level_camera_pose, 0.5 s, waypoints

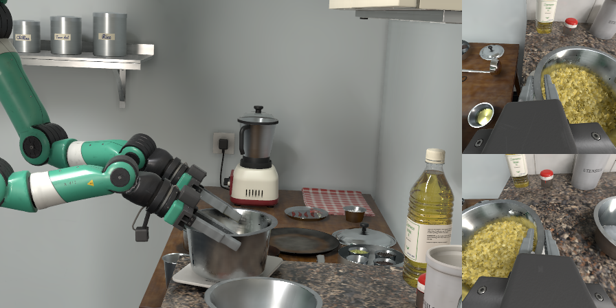R 22 423 1320, 86 50 6, -2 14 -99, 17. L 26 422 1492, 86 50 -10, -4 -14 -99, 17. Base. Camera 683, 1 19 98, 100 -4 0
R505606580586550506498514401017 L507606623586550490496486401017 B500500500

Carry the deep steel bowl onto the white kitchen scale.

R505607580587550505498513401046 L507606623586550490496486401046
